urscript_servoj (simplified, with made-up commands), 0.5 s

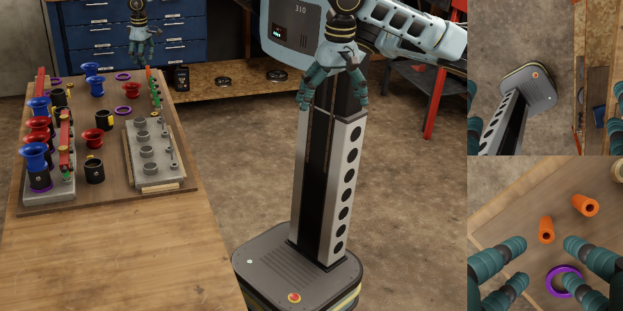R joints 36 113 -79 85 -62 54 114, 217 -667 943, 0 0 -100, 87 50 0, 30, tips 19 -23 131, 19 23 131, -19 23 131, -19 -23 131. L joints 129 82 -99 118 -71 113 9, 355 352 1210, 0 0 -100, 87 -50 0, 112, tips 19 66 131, 19 -66 131, -19 -66 131, -19 66 131. Torso joints 775. Base. Camera 1156 972 1702, -55 -64 -54, -76 65 1
right: servoj([0.6278, 1.9757, -1.3869, 1.4782, -1.0859, 0.9372, 1.9932])
right: rq_move(187)
right: set_thumb([0.019, -0.023, 0.131])
right: set_index([0.019, 0.023, 0.131])
right: set_middle([-0.019, 0.023, 0.131])
right: set_ring([-0.019, -0.023, 0.131])
left: servoj([2.2565, 1.4385, -1.7336, 2.0511, -1.2341, 1.9781, 0.1546])
left: rq_move(0)
left: set_thumb([0.019, 0.066, 0.131])
left: set_index([0.019, -0.066, 0.131])
left: set_middle([-0.019, -0.066, 0.131])
left: set_ring([-0.019, 0.066, 0.131])
set_torso([0.775])
set_base([0.000, 0.000, 0.0000])

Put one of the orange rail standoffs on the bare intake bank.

right: servoj([0.6102, 1.9068, -1.4328, 1.4377, -1.0799, 0.8640, 1.9874])
right: rq_move(250)
right: set_thumb([0.019, -0.014, 0.131])
right: set_index([0.019, 0.015, 0.131])
right: set_middle([-0.019, 0.015, 0.131])
right: set_ring([-0.019, -0.013, 0.131])
set_base([0.000, 0.000, 0.0003])
